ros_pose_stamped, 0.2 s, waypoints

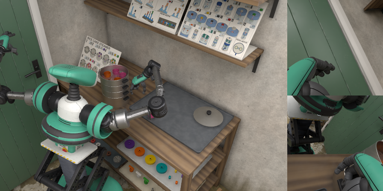R 460 -199 989, -1 0 -100, -58 82 1, 40, tips 15 9 124, 15 85 125, 6 44 74, -10 40 66, -21 39 59. L 149 471 1309, 72 30 -62, -45 -48 -75, 96, tips 15 12 123, 21 -106 124, 4 -106 125, -13 -107 122, -28 -104 102. Base. Camera -699 -896 2052, 68 38 -63, 49 -87 0
right_pose: {position: {x: 0.4596, y: -0.1987, z: 0.9887}, orientation: {x: 0.304, y: -0.953, z: -0.002, w: 0.006}}
right_gripper: {position: 0.0403}
right_thumb: {thumb_x: 0.0155, thumb_y: 0.0090, thumb_z: 0.1239}
right_index: {index_x: 0.0151, index_y: 0.0851, index_z: 0.1252}
right_middle: {middle_x: 0.0064, middle_y: 0.0435, middle_z: 0.0740}
right_ring: {ring_x: -0.0099, ring_y: 0.0401, ring_z: 0.0657}
right_little: {little_x: -0.0215, little_y: 0.0388, little_z: 0.0593}
left_pose: {position: {x: 0.1492, y: 0.4713, z: 1.3094}, orientation: {x: -0.812, y: 0.390, z: -0.288, w: 0.325}}
left_gripper: {position: 0.0960}
left_thumb: {thumb_x: 0.0151, thumb_y: 0.0120, thumb_z: 0.1231}
left_index: {index_x: 0.0211, index_y: -0.1057, index_z: 0.1242}
left_middle: {middle_x: 0.0040, middle_y: -0.1062, middle_z: 0.1253}
left_ring: {ring_x: -0.0125, ring_y: -0.1069, ring_z: 0.1215}
left_little: {little_x: -0.0281, little_y: -0.1044, little_z: 0.1022}
base: {forward: 0.0000, left: 0.0000, turn_left: 0.000}

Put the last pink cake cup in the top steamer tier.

right_pose: {position: {x: 0.4645, y: -0.2310, z: 0.9460}, orientation: {x: 0.268, y: -0.963, z: 0.002, w: 0.005}}
right_gripper: {position: 0.0404}
right_thumb: {thumb_x: 0.0156, thumb_y: 0.0087, thumb_z: 0.1239}
right_index: {index_x: 0.0152, index_y: 0.0853, index_z: 0.1252}
right_middle: {middle_x: 0.0064, middle_y: 0.0434, middle_z: 0.0735}
right_ring: {ring_x: -0.0100, ring_y: 0.0395, ring_z: 0.0657}
right_little: {little_x: -0.0208, little_y: 0.0389, little_z: 0.0589}
left_pose: {position: {x: 0.1493, y: 0.4714, z: 1.3093}, orientation: {x: -0.812, y: 0.390, z: -0.287, w: 0.325}}
base: {forward: 0.0000, left: 0.0001, turn_left: 0.000}
